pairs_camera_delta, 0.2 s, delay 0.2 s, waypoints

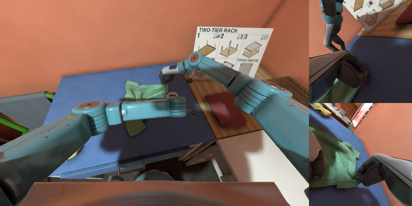R 58 -122 669, -20 50 84, -92 -39 2, 0, tips 14 44 122, 22 52 125, 4 52 124. L 93 18 622, 0 49 87, 0 87 -49, 20, tips 15 -29 123, 21 -62 124, 4 -67 124. Base. Head 0 55. Camera 1315, 0 -58 -82

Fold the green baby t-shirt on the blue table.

R: position x=+1 y=+0 z=+1 thumb thumb_x=+5 thumb_y=+28 thumb_z=-15 index index_x=-3 index_y=-20 index_z=-11 middle middle_x=+1 middle_y=-10 middle_z=-5 | L: position x=-1 y=-5 z=+7 rotation rx=+0.3 ry=-0.1 rz=+0.0 grip=-20 thumb thumb_x=+3 thumb_y=-28 thumb_z=-10 index index_x=-1 index_y=+17 index_z=-6 middle middle_x=+0 middle_y=+11 middle_z=-3 | base forward=+0 left=+1 turn_left=+0.0 | head pan=-0.8 tilt=-0.1
